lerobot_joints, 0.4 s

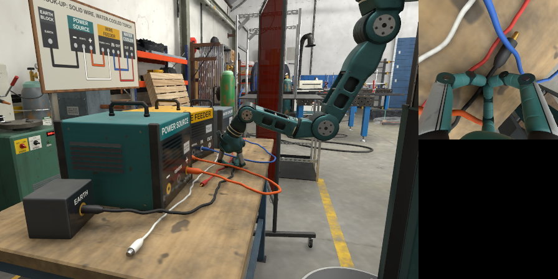R joints -8 18 90 -10 -75 166, 525 -7 3, -7 -33 -94, -96 -23 15, 5, tips 0 -13 137, 8 5 137, -8 5 137. Torso joints 665. Base. Camera 352 1006 344, 26 -94 -22, -96 -27 -1
{"j1.pos": -7.6, "j2.pos": 17.7, "j3.pos": 90.1, "j4.pos": -10.5, "j5.pos": -74.5, "j6.pos": 166.1, "grip.pos": 3, "thumb_x.pos": 0.0, "thumb_y.pos": -13.2, "thumb_z.pos": 136.6, "index_x.pos": 8.3, "index_y.pos": 4.8, "index_z.pos": 136.7, "middle_x.pos": -7.8, "middle_y.pos": 4.5, "middle_z.pos": 136.6, "t1.pos": 664.9, "forward.pos": 0.0, "left.pos": 0.0, "turn_left.pos": 0.0}

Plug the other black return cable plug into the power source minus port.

{"j1.pos": -11.9, "j2.pos": 10.9, "j3.pos": 99.5, "j4.pos": -4.3, "j5.pos": -76.9, "j6.pos": 155.8, "grip.pos": 0, "thumb_x.pos": 0.0, "thumb_y.pos": -2.3, "thumb_z.pos": 130.7, "index_x.pos": -2.5, "index_y.pos": -1.1, "index_z.pos": 126.9, "middle_x.pos": 2.9, "middle_y.pos": -1.3, "middle_z.pos": 126.9, "t1.pos": 664.7, "forward.pos": 0.1, "left.pos": 0.0, "turn_left.pos": 0.0}
